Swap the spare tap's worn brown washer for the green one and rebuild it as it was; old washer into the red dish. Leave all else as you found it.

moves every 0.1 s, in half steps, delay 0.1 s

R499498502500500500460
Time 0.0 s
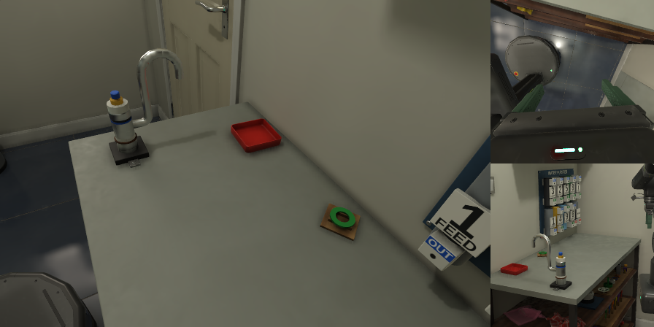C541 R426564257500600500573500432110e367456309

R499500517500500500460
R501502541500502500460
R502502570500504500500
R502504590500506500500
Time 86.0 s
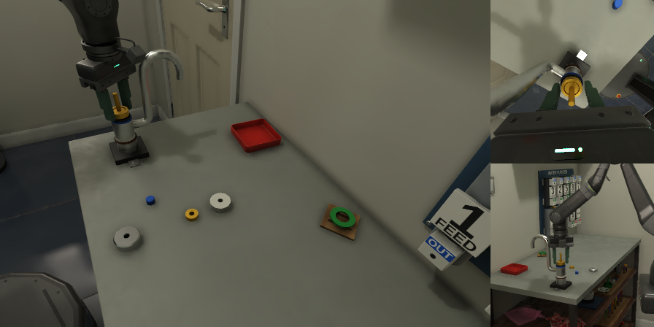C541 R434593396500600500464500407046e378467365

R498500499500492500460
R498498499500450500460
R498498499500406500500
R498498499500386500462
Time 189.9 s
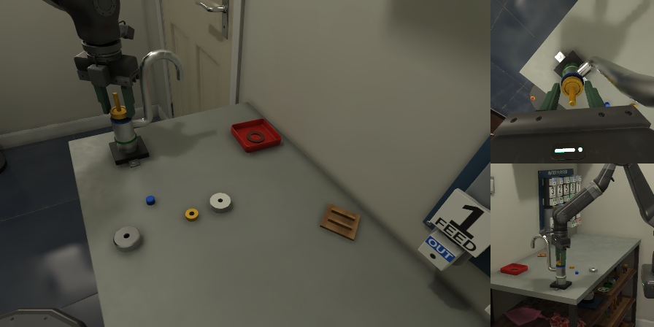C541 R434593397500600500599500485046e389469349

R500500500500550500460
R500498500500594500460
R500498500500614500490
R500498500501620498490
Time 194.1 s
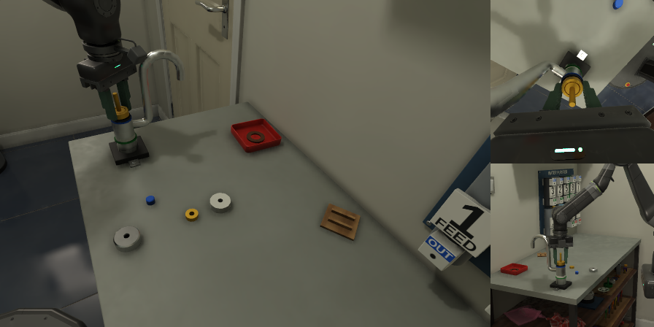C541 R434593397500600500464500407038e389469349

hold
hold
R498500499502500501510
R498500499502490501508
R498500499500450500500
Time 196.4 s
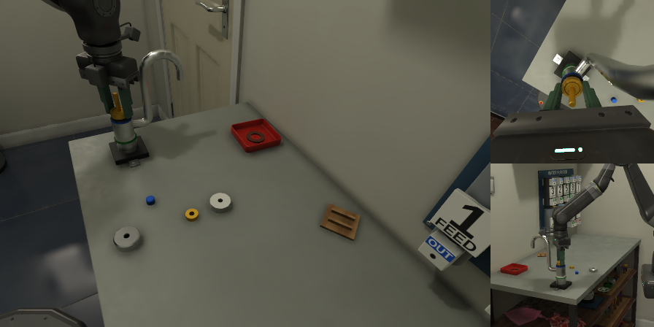C541 R434593397500600500592500460038e389469349

R498498499500618500500
R498498499500618500500
R500498497501618498500
R500498497501618498500
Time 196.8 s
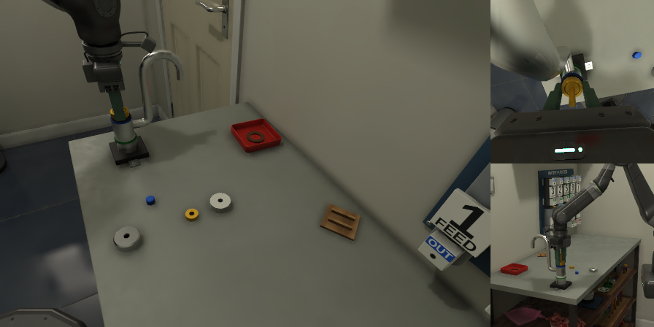C541 R434593397500600500527500404038e389469349

R498498499500610500500
R498498499502570501500
hold
hold
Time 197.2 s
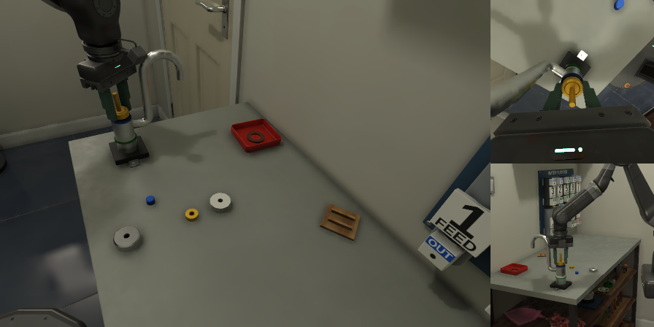C541 R434593397500600500464500407038e389469349

hold
R498498499500500500510
R498498499500492500509
R498498499500450500500
R500498497500406500500
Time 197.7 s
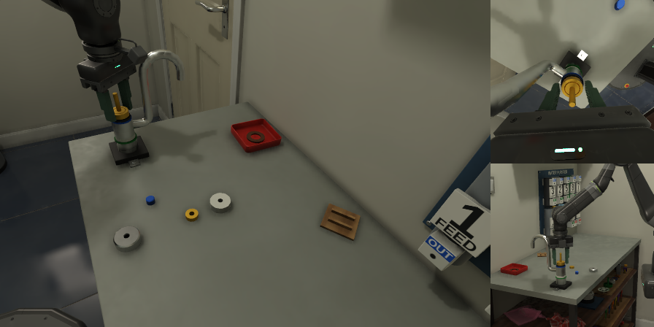C541 R434593397500600500471500404048e389469349

R500500497500386500500
R500500497500382500500
R500498500500382500500
R500498500500382500500
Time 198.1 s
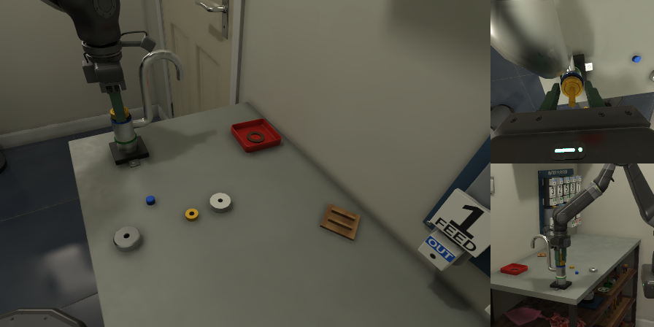C541 R434593397500600500553500415047e389469349

R500498497500382500500
R500500497500390500500
R498498499500432500500
R498498499500476500500
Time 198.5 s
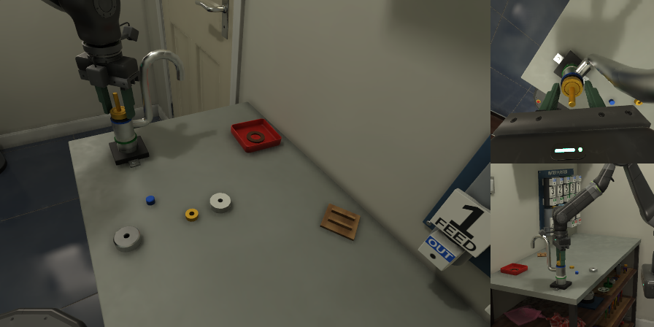C541 R434593397500600500598500480047e390469349

hold
hold
R500500497500500500460
R500500497500508500460
R498498499500550500460
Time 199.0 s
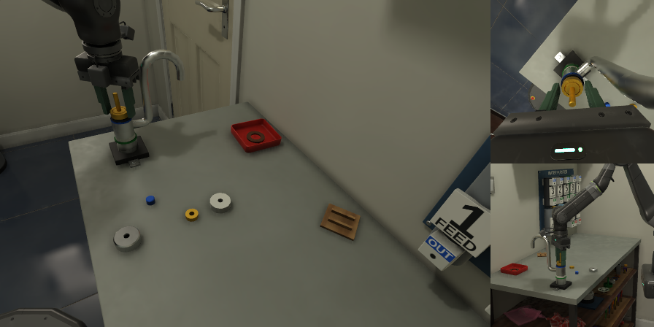C541 R434593397500600500599500485047e390469349

R498498499500594500500
R500498500500614500460
R498498499500618500490
R498498499501618498490
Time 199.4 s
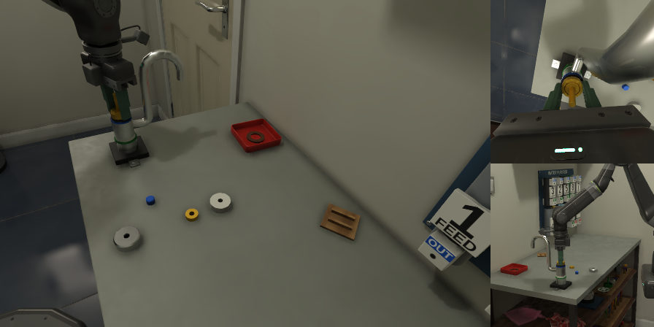C541 R434593397500600500574500433037e390469349

R498498499501618498490
R500498497500618500500
R500498497502610501500
R500498497502570501500
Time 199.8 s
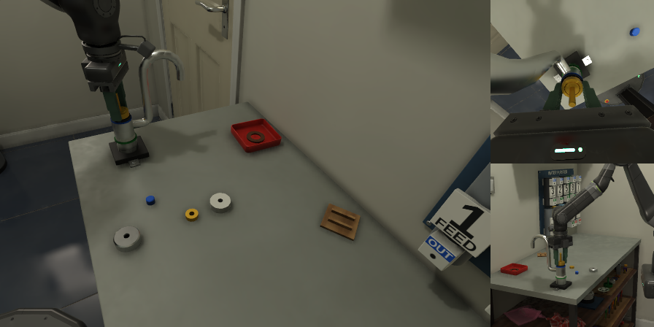C541 R434593397500600500494500400037e389469349

R500498497500526500500
hold
hold
hold
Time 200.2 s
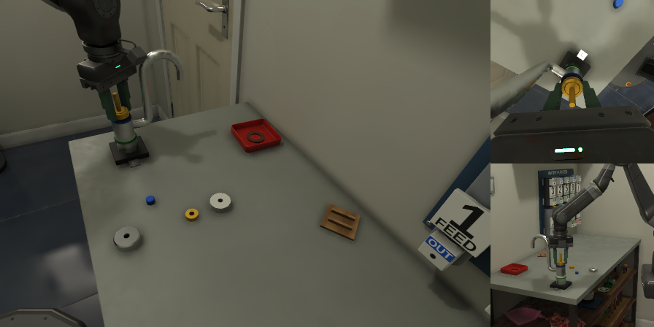C541 R434593397500600500463500407037e390469349

hold
R500498497500500500510
R500498497500490500509
R500498497500450500500
R498498499500406500500
R500500500500386500500
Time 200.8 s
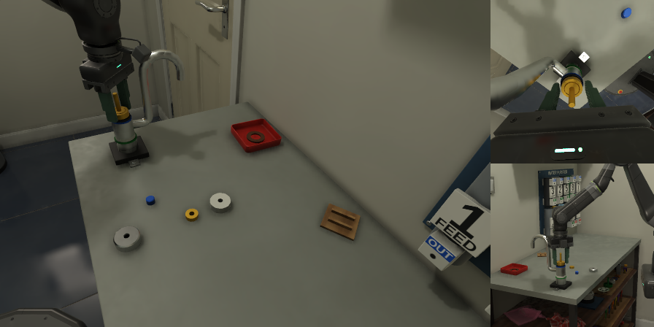C541 R434593396500600500489500401047e390469349

R500500500500382500500
R500498497500382500500
R500498497500382500500
R498498499500382500500
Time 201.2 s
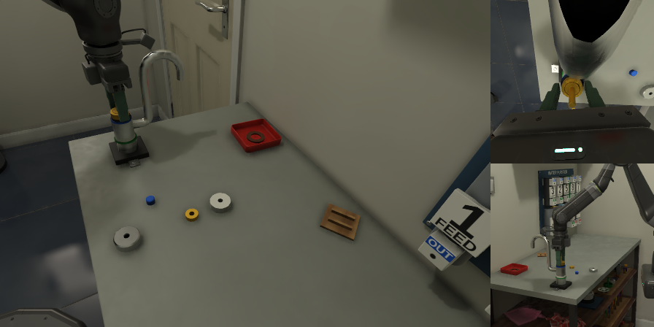C541 R434593397500600500570500429046e390469349

R498500499500390500500
R498498499501432498500
R500498497501476498500
R500498497500496500500
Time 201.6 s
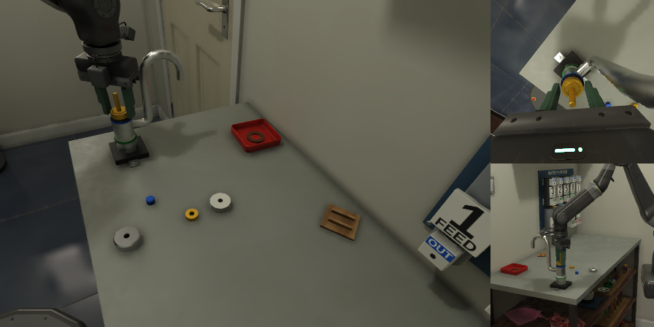C541 R434593397500600500599500484046e389469349

hold
hold
R498498499500500500460
R498498499500508500460
R500500500500550500460
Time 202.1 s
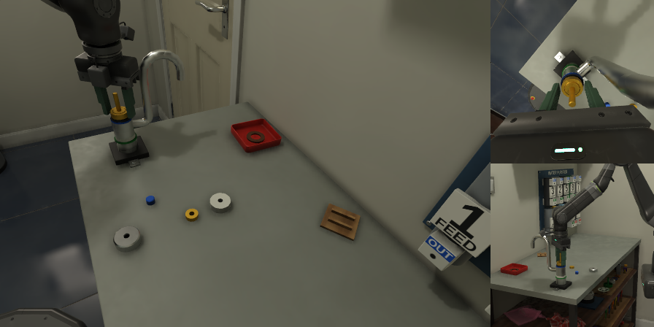C541 R434593397500600500599500485046e389469349

R498500499500594500462
R498500499500614500500
R498500499500618500500
R498500499501620498500
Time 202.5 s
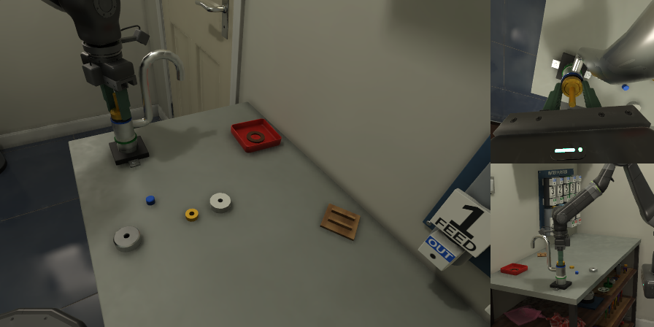C541 R434593397500600500574500433037e390469349

R498500499501618498500
R500500497500618500500
R500500497502610501500
R500500497500570500500
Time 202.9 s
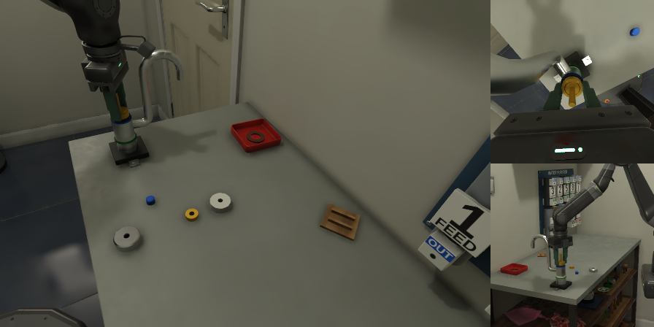C541 R434593397500600500494500400037e389469349

hold
R498500499500504500500
hold
R498500499500500500510
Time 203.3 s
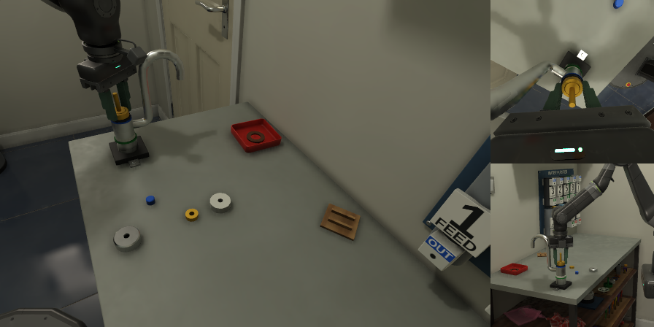C541 R434593397500600500463500407037e390469349

R500500497500498500509
R500500497500490500500
R498500499500450500500
R498498499500406500500
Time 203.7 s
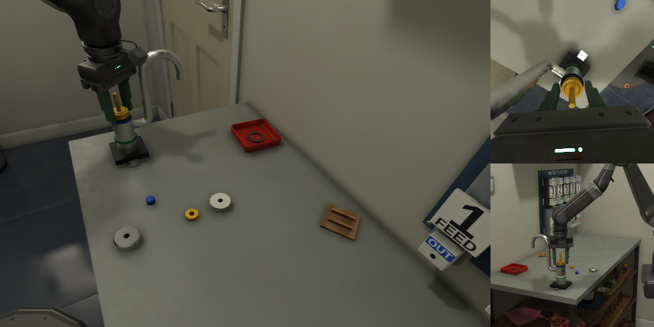C541 R434594397500600500471500404047e390469349

R498496499500386500500
R501498498500382500500
R501498498500382500500
R500498497500382500500
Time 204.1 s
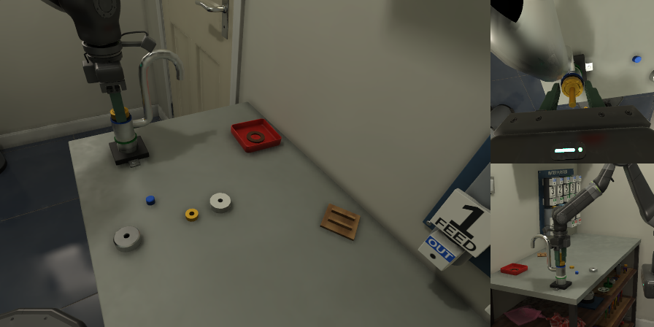C541 R434594397500600500553500415046e390469349

R498498499500382500500
R498500499500390500500
R498500499500432500500
R500498497500476500500
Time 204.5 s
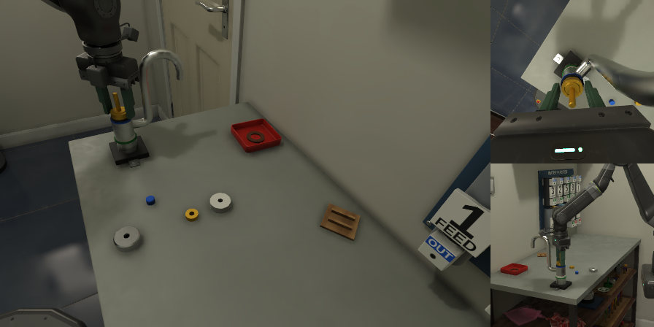C541 R434594397500600500598500481046e390469349

hold
hold
R498500499500500500460
R498500499500508500460
R498498499501550498460
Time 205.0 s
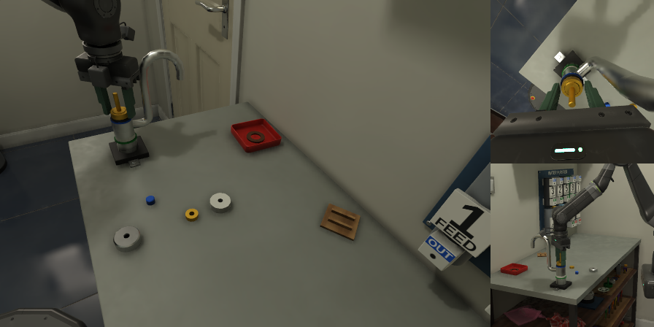C541 R434594397500600500599500485046e390469349

R500498497501594498460
R498498499500614500500
R498498499500618500500
R498498499500620500500
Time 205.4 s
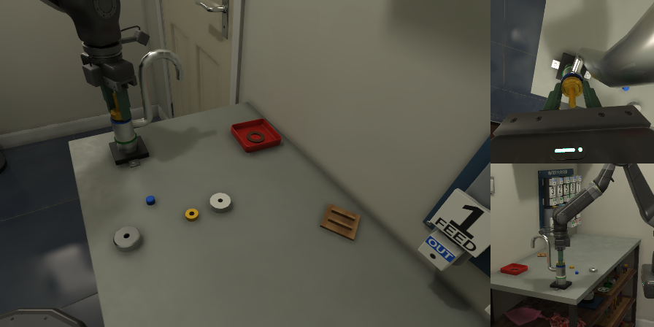C541 R434594397500600500574500433038e390469349

R498498499500620500500
R500498497500618500500
R500498497500610500500
R498498499501568498500
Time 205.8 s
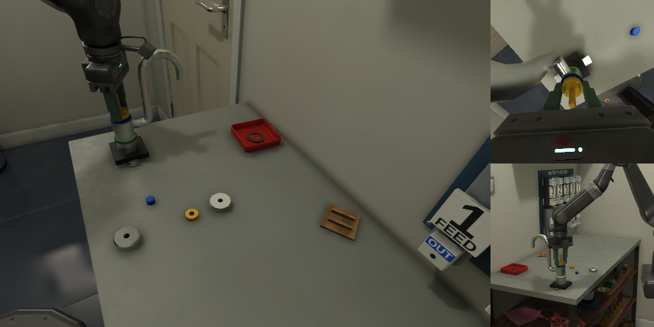C541 R434594397500600500494500400038e390469349

R498498499501524498500
hold
hold
R498498499500500500510
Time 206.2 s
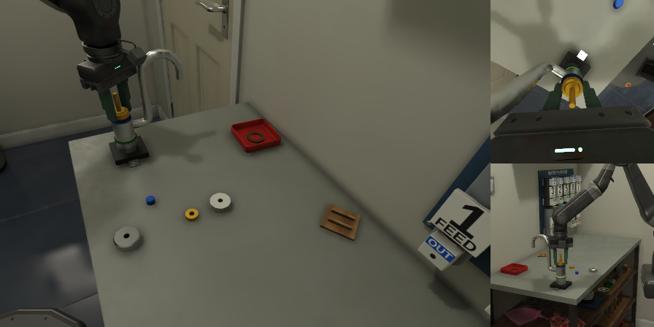C541 R434594397500600500464500407038e390469349

R498498499500492500508
R498498499500450500500
R498498499500406500500
R500498497500386500500
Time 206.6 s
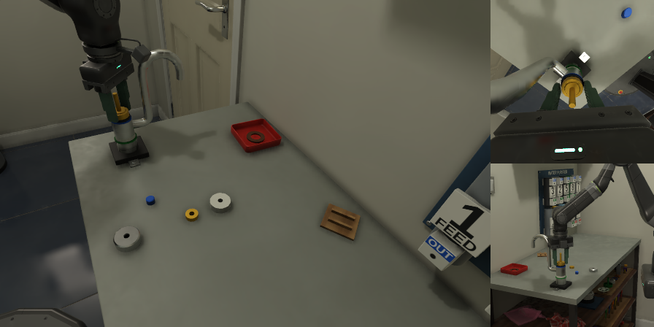C541 R434594397500600500489500401048e389469349

R501498498500382500500
R501498498500382500500
R498500499500382500500
R498500499500382500500
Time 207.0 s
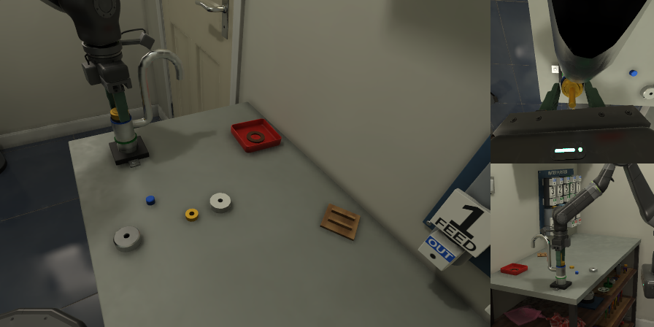C541 R434594397500600500570500428046e390469349

R498498499500390500500
R500498497500430500500
hold
hold
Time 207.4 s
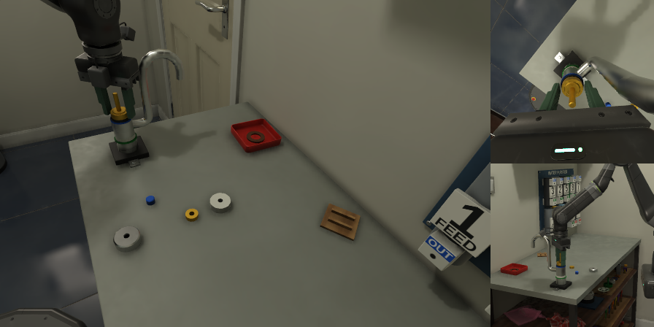C541 R434594397500600500599500485046e390469349

hold
R498498499500500500460
R498498499500508500460
R498498499500550500460
R500498497500594500500
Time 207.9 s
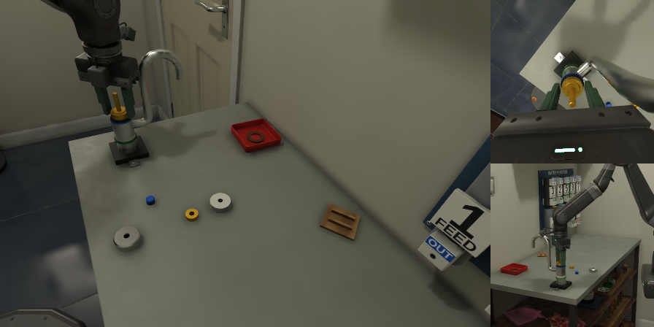C541 R434594397500600500597500478045e390469349

R498500499500614500462
R498500499500618500500
R498500499500618500500
R500500497500618500500
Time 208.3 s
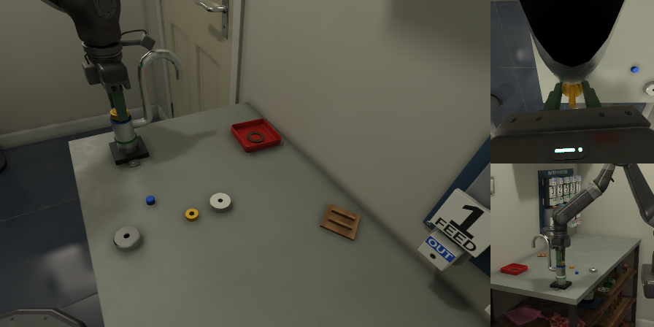C541 R434594397500600500548500412038e390469349

R500500497500618500500
R498500499500610500500
R498500499500570500500
hold
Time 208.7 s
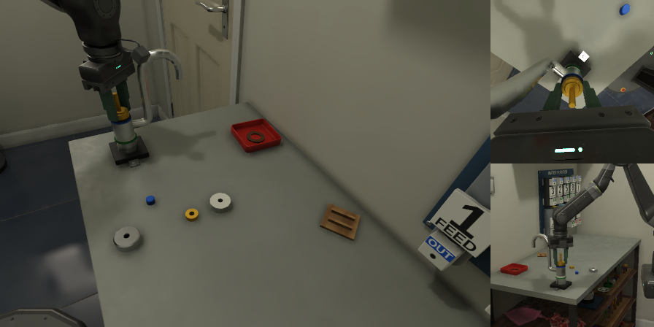C541 R434594397500600500468500405038e390469349

R498498499500504500500
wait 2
R500498497500500500510
R500498497500490500508
R498498499500450500500
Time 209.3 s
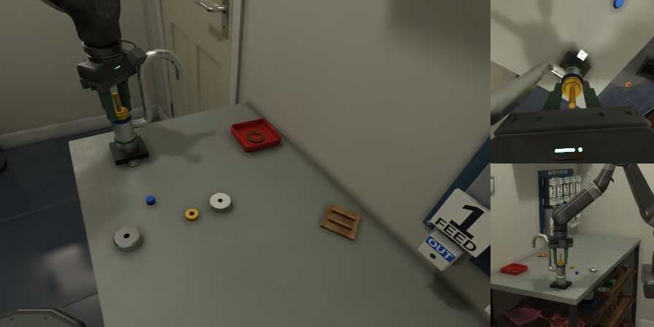C541 R434594397500600500463500407038e390469349

R498498499500406500500
R498498499500386500500
R500500497500382500500
R501500498500382500500
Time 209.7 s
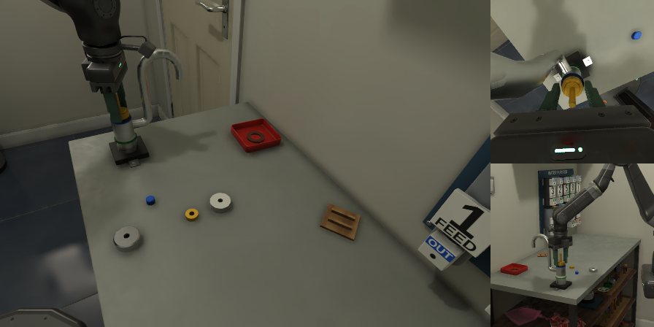C541 R434594397500600500522500402046e390469349

R501498498500382500500
R498498499500382500500
R498498499500390500500
R498500499500430500500
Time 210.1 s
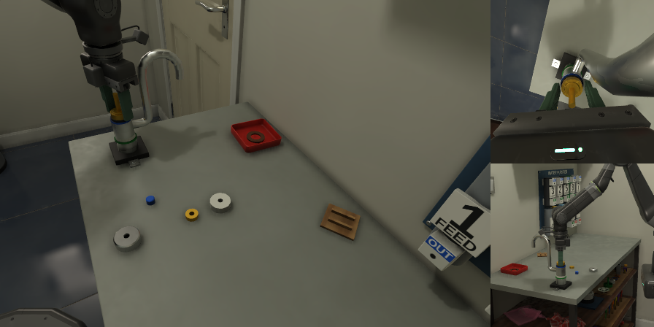C541 R434594397500600500590500456046e390469349

hold
R500498497
hold
hold
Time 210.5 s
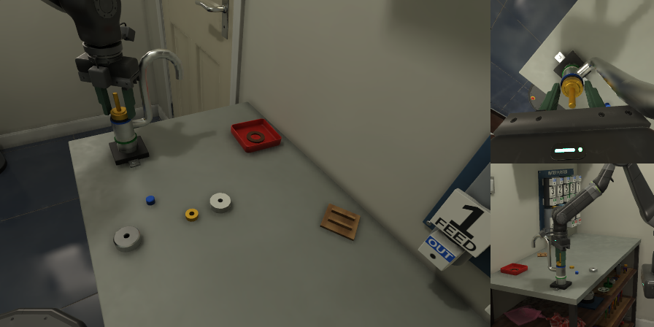C541 R434594397500600500599500485046e390469349

hold
R498500499501500498460
R498500499501508498460
R498498499500550500460
R501498498500594500500
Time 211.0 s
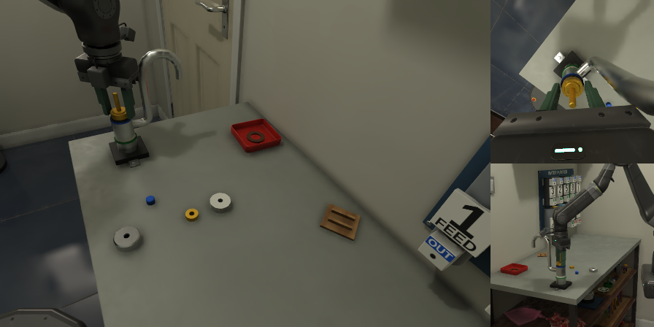C541 R434594397500600500597500477046e390469349

R500498497500614500460
R500498497500618500490
R498498499500618500490
R498498499500618500490
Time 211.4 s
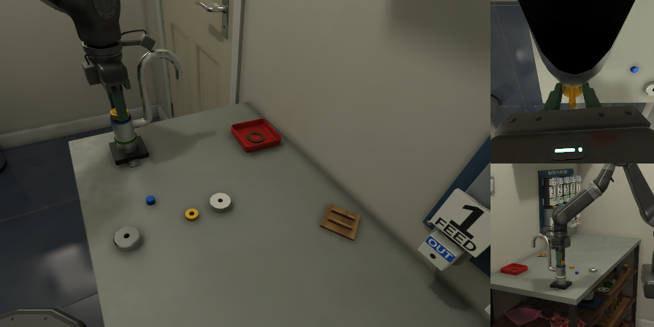C541 R434594397500600500547500412037e390469349

R498498499500618500500
R498498499500610500500
R498498499500570500500
hold
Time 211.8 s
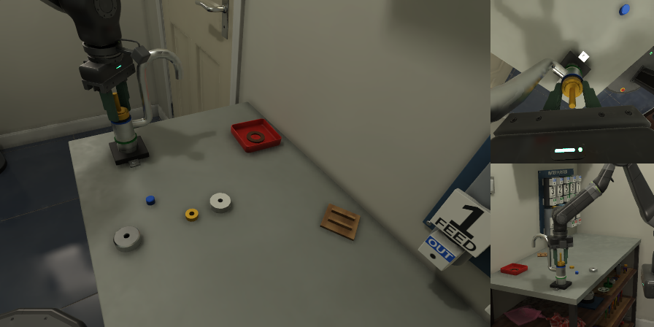C541 R434594397500600500468500405037e390469349

hold
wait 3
R498498499501500498510
R498498499501492498509
R498498499502452501500
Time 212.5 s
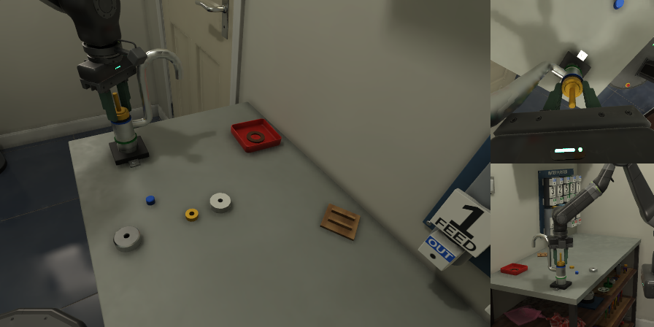C541 R434594397501600500465500406037e390469349

R498498499502406501500
R500500497500384500500
R500500497500382500500
R498498499500382500500
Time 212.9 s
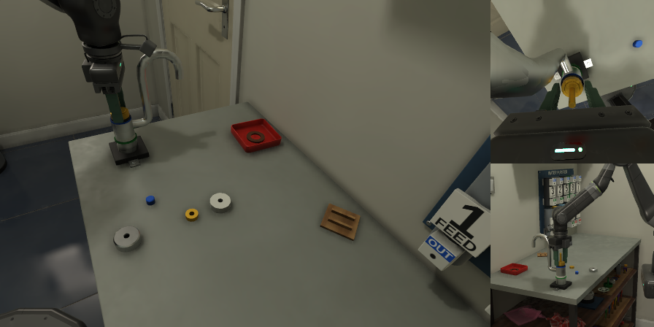C541 R434594397500600500533500405046e390469349

R500498500500382500500
R500498497500382500500
R500500497500390500500
R498498499501432498500
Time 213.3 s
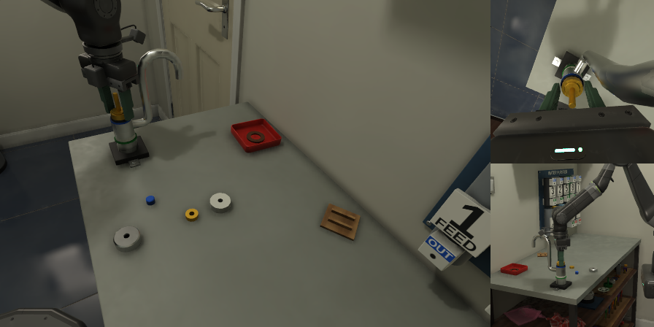C541 R434594397500600500594500465046e390469349

R498498499501476498500
R500498497500496500500
hold
hold
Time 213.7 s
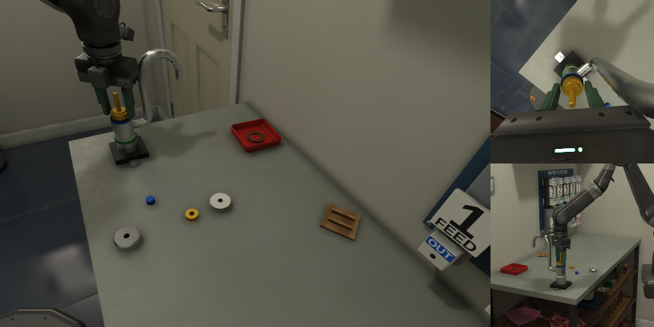C541 R434594397500600500599500485046e390469349

R498498499500500500460
R498498499500508500460
R500500500500550500460
R500500500500594500460
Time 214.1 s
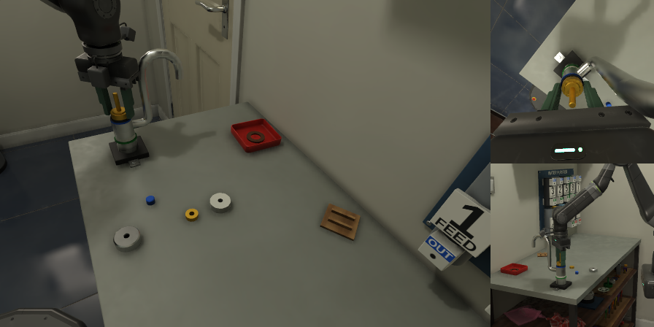C541 R434594397500600500598500478038e390469349

R500500497500614500490
R500500497500620500490
R500498497500622500490
R498498499500622500490
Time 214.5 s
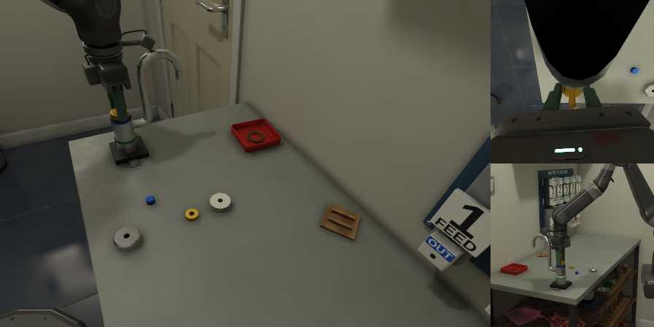C541 R434594397500600500549500413039e390469349

R498498499501620498490
R498498499501612498490
R498498499500572500500
hold
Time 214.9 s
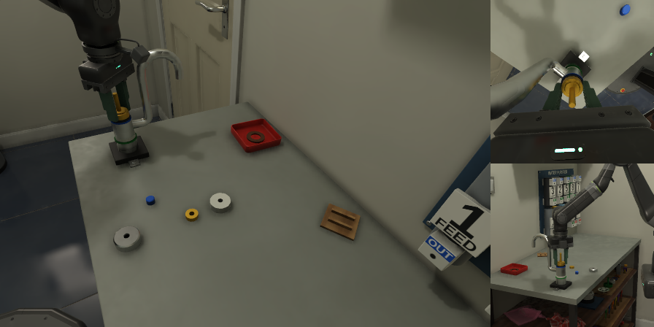C541 R434594397500600500470500405038e389469349

R501500498500508500500
hold
hold
hold
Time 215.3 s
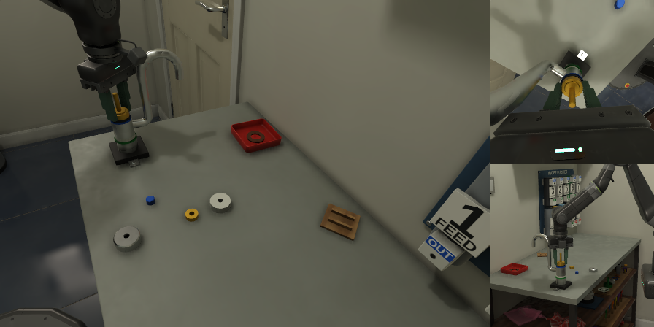C541 R434594397500600500465500406038e390469349

R500500497500504500521
hold
R500498497
hold
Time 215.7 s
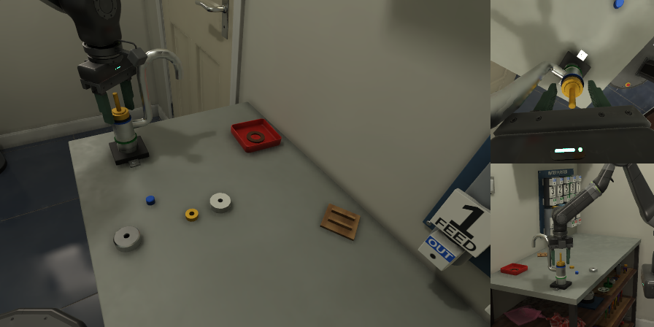C541 R434594397500600500464500407059e390469349

R498484499501498498500
R498462499501496498500
R500438497500492500500
R500420493500488500500
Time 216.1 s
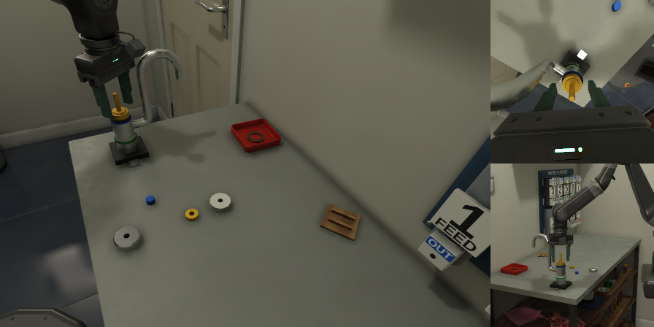C541 R434588397501600500466500406059e388467347

R505424476500486500500
R513448452500486500500
R520474427499486502500
R526490409500486500500
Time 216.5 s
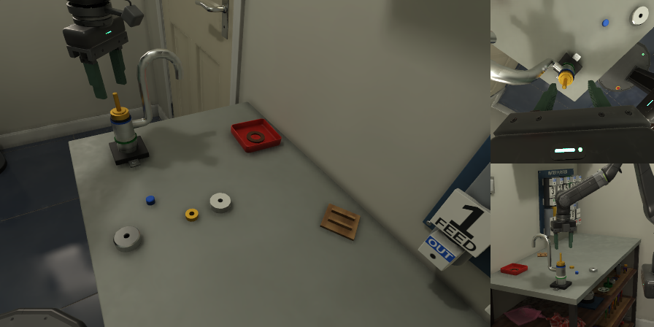C541 R436575390501600500476500403059e385461337

R529496399500486500500
R529498396500486500500
R527500398500486500500
R527502398498486499500
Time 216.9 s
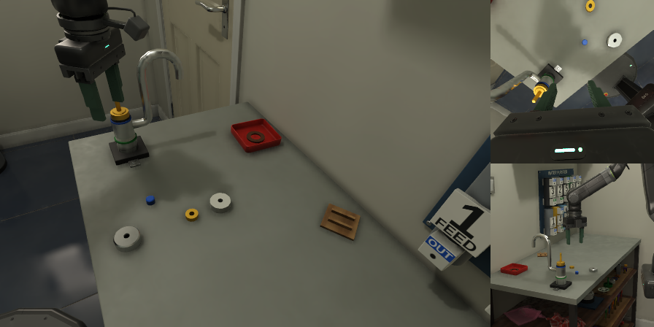C541 R443574368500600501486501401059e385457326

R526508399498484499500
R527518402500482500500
R526534407500480500500
R524552415498478499500
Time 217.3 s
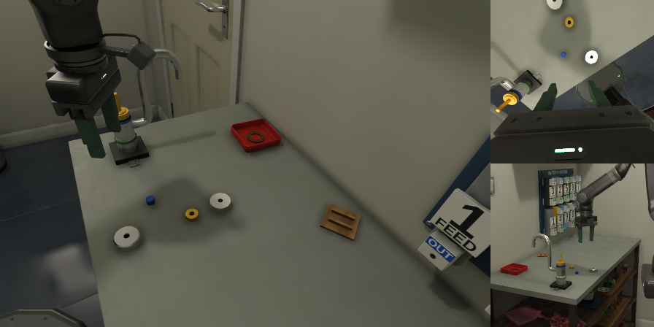C541 R449577346500600501499501400059e387456318

R519570432498478499500
R514586452498478499500
R509596469498478499500
R505598484498480499500
